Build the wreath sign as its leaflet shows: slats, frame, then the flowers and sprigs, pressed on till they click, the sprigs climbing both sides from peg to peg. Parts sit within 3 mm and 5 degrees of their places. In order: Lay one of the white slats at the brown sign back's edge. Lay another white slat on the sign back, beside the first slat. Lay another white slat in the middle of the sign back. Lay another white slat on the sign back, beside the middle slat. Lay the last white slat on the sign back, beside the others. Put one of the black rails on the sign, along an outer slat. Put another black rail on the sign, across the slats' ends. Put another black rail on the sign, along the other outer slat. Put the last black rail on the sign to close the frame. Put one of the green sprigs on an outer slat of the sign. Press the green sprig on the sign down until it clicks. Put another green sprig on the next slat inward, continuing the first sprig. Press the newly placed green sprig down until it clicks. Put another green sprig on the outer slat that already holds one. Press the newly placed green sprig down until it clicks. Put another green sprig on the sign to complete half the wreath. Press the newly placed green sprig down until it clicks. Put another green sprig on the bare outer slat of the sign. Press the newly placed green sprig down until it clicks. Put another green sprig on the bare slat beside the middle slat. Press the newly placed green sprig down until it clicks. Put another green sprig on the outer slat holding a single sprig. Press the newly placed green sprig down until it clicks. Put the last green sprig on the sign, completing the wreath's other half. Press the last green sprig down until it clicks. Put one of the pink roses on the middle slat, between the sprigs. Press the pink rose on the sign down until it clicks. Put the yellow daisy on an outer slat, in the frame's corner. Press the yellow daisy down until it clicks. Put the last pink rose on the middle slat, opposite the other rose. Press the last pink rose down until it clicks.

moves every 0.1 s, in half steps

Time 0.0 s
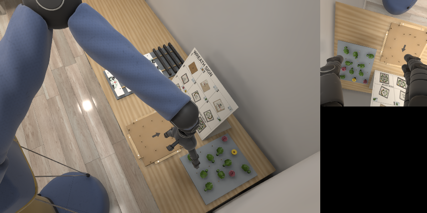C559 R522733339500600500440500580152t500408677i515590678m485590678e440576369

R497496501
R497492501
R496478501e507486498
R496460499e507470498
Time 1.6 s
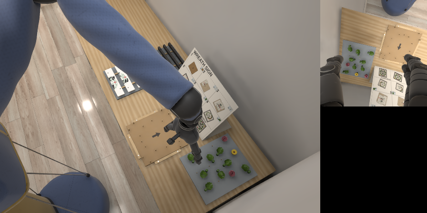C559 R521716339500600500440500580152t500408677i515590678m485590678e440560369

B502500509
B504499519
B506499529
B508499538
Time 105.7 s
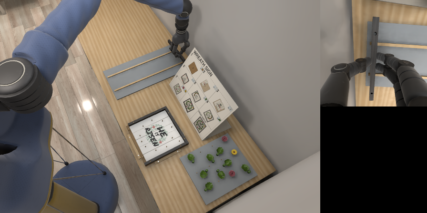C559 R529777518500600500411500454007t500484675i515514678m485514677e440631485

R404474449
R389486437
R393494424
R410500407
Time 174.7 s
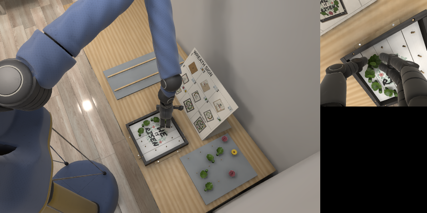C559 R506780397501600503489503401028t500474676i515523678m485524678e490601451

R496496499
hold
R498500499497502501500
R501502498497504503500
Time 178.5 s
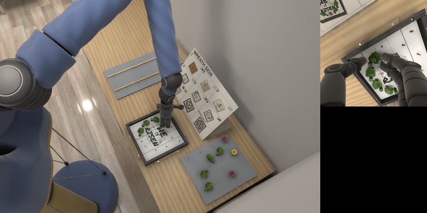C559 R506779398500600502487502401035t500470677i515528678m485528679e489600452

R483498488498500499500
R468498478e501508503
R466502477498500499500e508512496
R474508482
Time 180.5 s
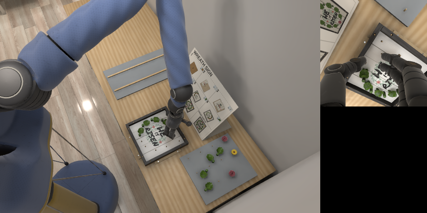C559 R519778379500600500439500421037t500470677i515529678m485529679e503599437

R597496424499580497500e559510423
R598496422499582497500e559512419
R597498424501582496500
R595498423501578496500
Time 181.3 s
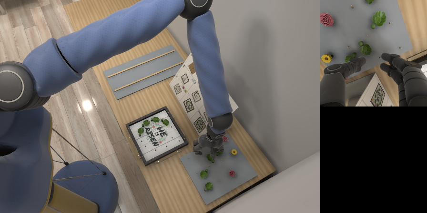C559 R558778350502600500401502512037t500470677i515529678m485529679e522604408

R537506468499508497500
R517502483
R505498493
hold
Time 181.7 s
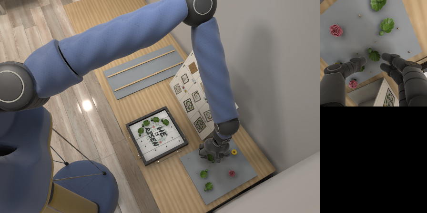C559 R563779346502600499401503516037t500470677i515529678m485529679e524606405

hold
R499518497
R499536496
R499540496
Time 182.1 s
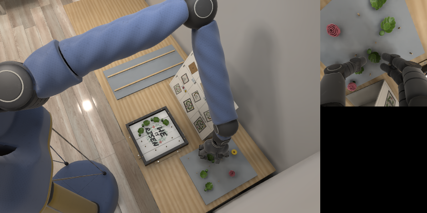C559 R563783346503600499401503516037t500470677i515529678m485529679e525609403

R499528497
R496514499
hold
hold
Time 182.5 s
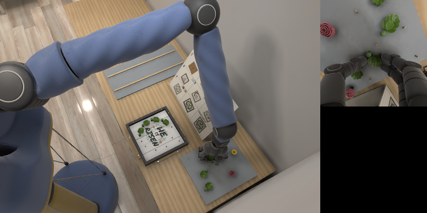C559 R563788346503600499401503516037t500470677i515529678m485529679e527611400

hold
Rt500505500i500495500m500495500
Ri500494500m500494500
Rt500505500i500494500m500494500
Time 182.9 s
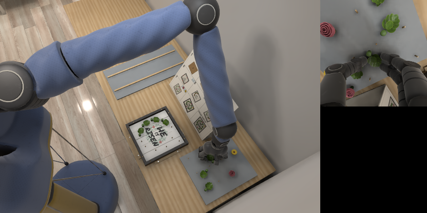C559 R563788346503600499401503516031t500473677i515526679m485526679e527611400

Rt500500499i500494500m500499500
Rt500502499i500498499m500497499
Rt500506498i500497498m500495498
Rt500509498i500497498m500493498
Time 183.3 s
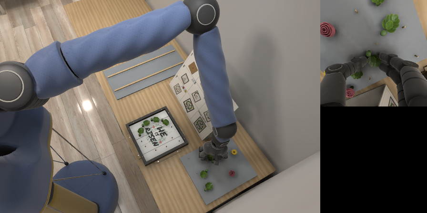C559 R563788346503600499401503516029t500472677i515523678m485525679e526611400

Rt500507498m500495498
hold
Rm500494498
hold
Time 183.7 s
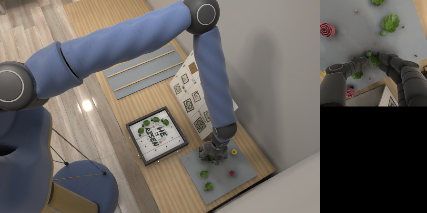C559 R563788346503600499401503516028t500473677i515523678m485525678e526611400

Ri500496499
R498494499t500507498
R498492499
R499486497
R497480497
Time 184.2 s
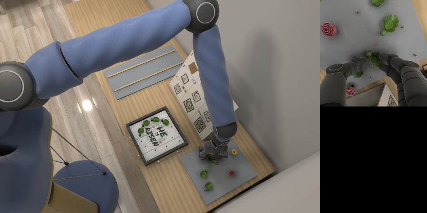C559 R563786346503600499401503516028t500473677i515523678m485525678e526610401

R492462497502504501500
R483450500502512501500
R451458508502538501500
R416476515500566500500
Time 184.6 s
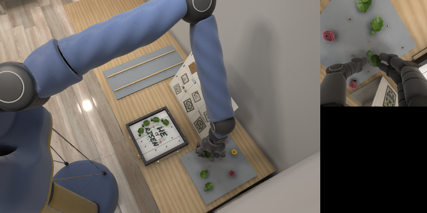C559 R556778347503600500406502534028t500473677i515523678m485525678e523604406

R396490518500582500500
R392496517501586503500
R392500517501586503500
R391500519501586503500
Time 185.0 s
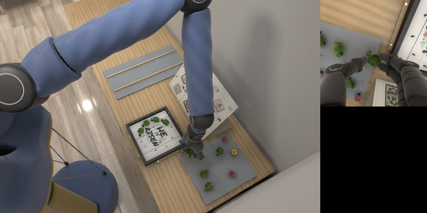C559 R534778352502600499444502583028t500473677i515523678m485525678e521597407

R391498521499586502500
R389496520499586502500
R393496519499584502500
R398498517499580502500
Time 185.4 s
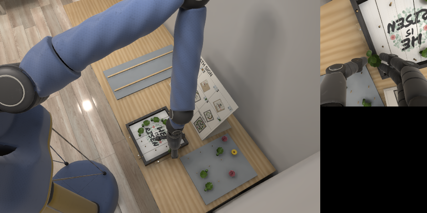C559 R511778356501600498503502600028t500473677i515523678m485525678e520593406

R412498513499570502500
R428500513500558500500
R451508508500540500500
R471516504499522502500
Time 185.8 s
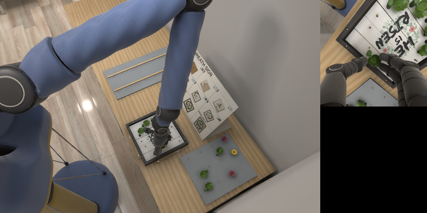C559 R498779359500600498539502592028t500473677i515523678m485525678e521593403

R487514500499510502500
hold
hold
hold
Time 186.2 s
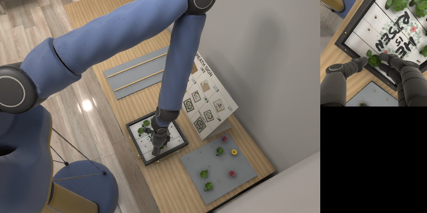C559 R497780359499600498542503591028t500473677i515523678m485525678e522595402

R495500496496492499500
R495506496495484496500e503508497
R496508499
R496506499498496499500
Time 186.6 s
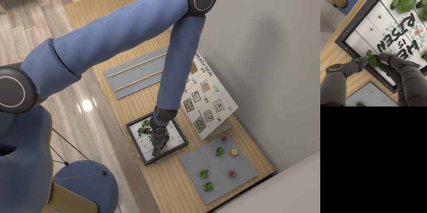C559 R497782359501600495535504594028t500473677i515523678m485525678e522596402

R499504497
R499504497
R499504497
R499502497
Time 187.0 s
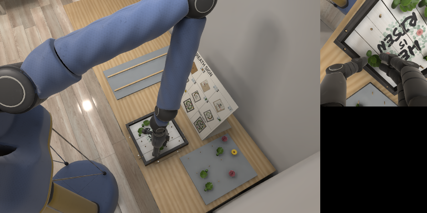C559 R497783358501600495535505594028t500473677i515523678m485525678e523597402

hold
R498498499501500498500
hold
hold
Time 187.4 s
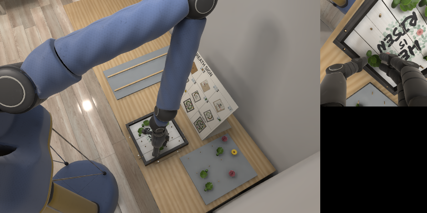C559 R497784359502600495535504594028t500473677i515523678m485525678e523597401

hold
R500498500
R500500500
hold
R499502497
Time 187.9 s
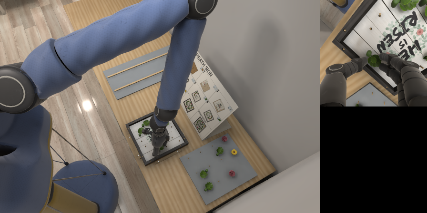C559 R497784359502600495535504594028t500473677i515523678m485525678e523597401

R498502499
hold
hold
R499498497
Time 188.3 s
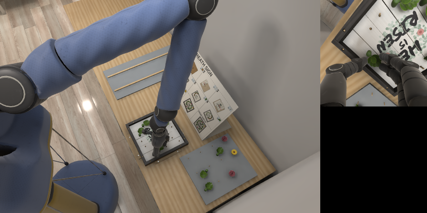C559 R497784359502600495535504594028t500473677i515523678m485525678e523598401

hold
hold
hold
Rt500504499i500498500m500497499
Rt500501500i500499500m500499500
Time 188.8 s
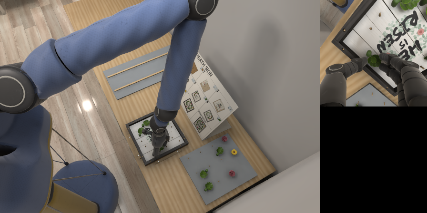C559 R497784359502600495535504594029t500473677i515523678m485525678e524598401

Rt500498500i500502500m500502500
Rt500497500i500503500m500503500
hold
hold
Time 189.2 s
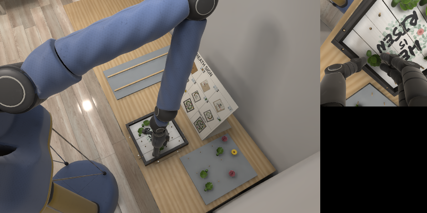C559 R497784359502600495535504594033t500471677i515526678m485528678e524598401

R499492497
R499482497t500498500
R496474499
R496472499t500500499i500501500
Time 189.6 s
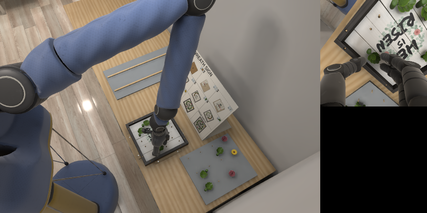C559 R497781359502600495535504594035t500470677i515526678m485528678e522595403

R497478497t500501500
Ri500501500
Ri500501500
hold
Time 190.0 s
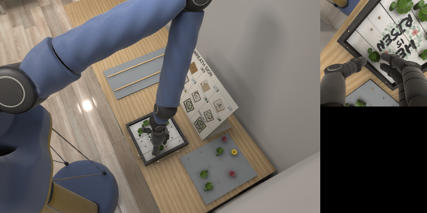C559 R497779359502600495535504594035t500471677i515528678m485528678e521593404

hold
hold
R490496511504500501500
R481498523508500503500
R481504525508500503500
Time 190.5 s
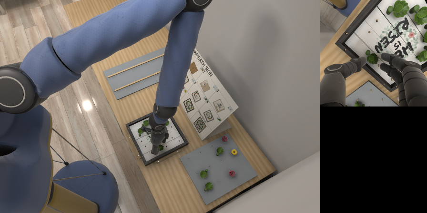C559 R495779361501600497535502594035t500471677i515528678m485528678e521593403

R486510516506500502500
R493512508
R497510503
R498510499
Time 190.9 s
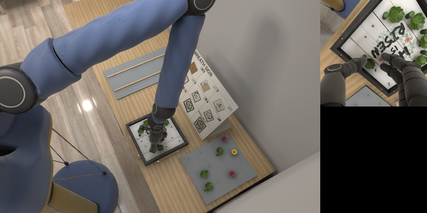C559 R494781364500600499535501594035t500471676i515528678m485528678e522595402

R498516499
Rt500499501
hold
Rt500498502
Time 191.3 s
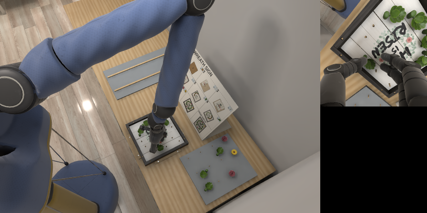C559 R494782364499600498535502594034t500472675i515528678m485528678e522595402

Rt500497502
R500508500t500496503i500501500
R503488497505496498500
R513470488505490498500t500496503
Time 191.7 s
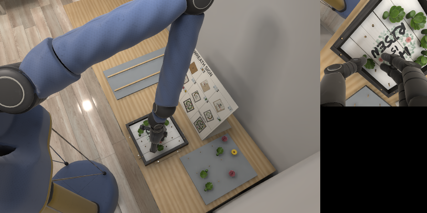C559 R494781364500600498534502594037t500469677i515528678m485529678e522594403

R540470459504470499500t500499500
R573482431504448501500t500501499
R592494414504434501500
R600498410504430501500t500501499
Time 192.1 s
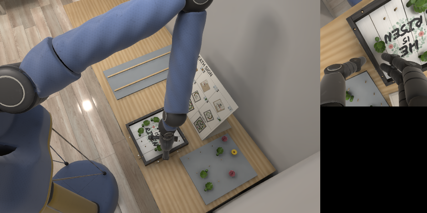C559 R508777352499600500502500600037t500469677i515529678m485529678e522594403

R599498412504430501500
R599498412503430499500
R598496414503430499500
R597496413503430499500
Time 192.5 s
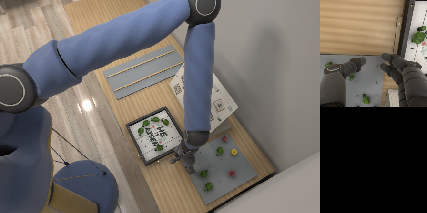C559 R529777334498600501452498588037t500469677i515529678m485529678e526602398

R597498413503430499500
R592500414503434499500
R582502423503448499500
R569504437503462499500
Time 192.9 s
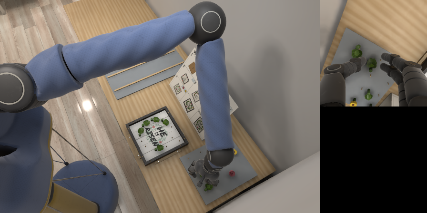C559 R548778317496600501418496557037t500469677i515529678m485529678e530613389

R553506451501480496500
R538506465501492496500
R519504483
hold
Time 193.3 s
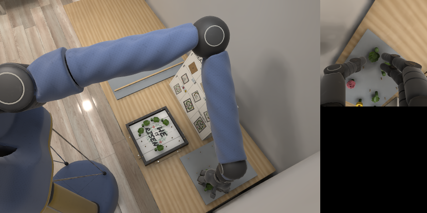C559 R557779310497600502413496549037t500469677i515529678m485529678e533618383

R498498499
hold
R498500499
R496516501500502500500
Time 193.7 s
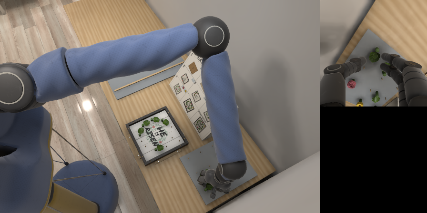C559 R557780310497600502413497549037t500469677i515529678m485529678e533618383

R494534500
R494538500500502500500
R496530499
hold
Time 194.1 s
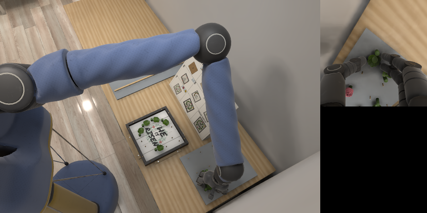C559 R557787310497600502414496550037t500469677i515529678m485529678e534621379

R498502499
hold
hold
hold
Rt500505500i500495500m500495500
